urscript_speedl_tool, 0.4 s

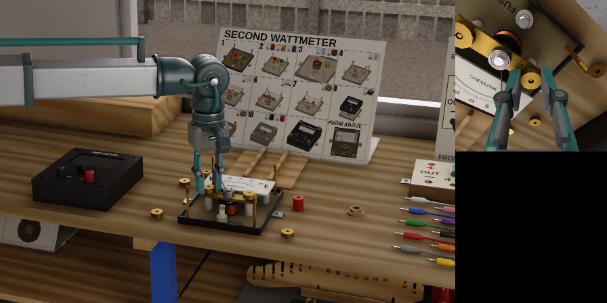R -35 639 1394, 0 100 0, -93 0 -37, 23. Base. Camera 702, 0 38 93, 100 -1 0

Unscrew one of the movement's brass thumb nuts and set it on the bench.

speedl(in_tool([0.000, 0.000, 0.000, 0.00, 0.01, -2.20]), a=5)
rq_move(219)
set_base([0.000, 0.000, 0.000])
